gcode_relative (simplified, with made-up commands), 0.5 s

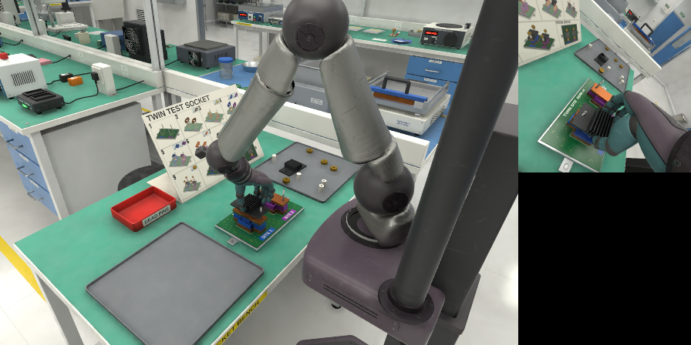R 396 16 100, 0 -2 -100, 2 -100 2, 46, tips 15 17 124, 21 78 125, 5 79 125, -12 73 122, -28 75 109. Base. Camera -96 616 680, 52 -67 -53, -79 -62 1

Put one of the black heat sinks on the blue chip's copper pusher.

G91 G1 X0.5 Y-0.5 Z-20.6 A0.3 B0.9 C0.5 S31.0
